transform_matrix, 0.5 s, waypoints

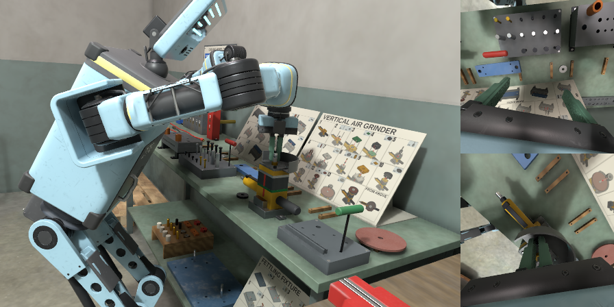R 494 -44 160, 1 -1 -100, 100 5 1, 8. L 347 387 255, 2 1 -100, -21 98 0, 106. Base. Camera 378 -1048 407, -2 97 -24, 100 3 7
right matrix: -0.048 0.999 0.006 0.494 0.999 0.048 -0.005 -0.044 -0.005 0.006 -1.000 0.160; gripper: 0.008
left matrix: -0.978 -0.210 0.016 0.347 -0.210 0.978 0.005 0.387 -0.016 0.002 -1.000 0.255; gripper: 0.106
base: 0.000 0.000 0.000

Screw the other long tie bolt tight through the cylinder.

right matrix: 0.894 0.448 0.005 0.495 0.448 -0.894 -0.020 -0.049 -0.004 0.020 -1.000 0.160; gripper: 0.000
left matrix: -0.978 -0.210 0.015 0.347 -0.210 0.978 0.006 0.386 -0.016 0.003 -1.000 0.255
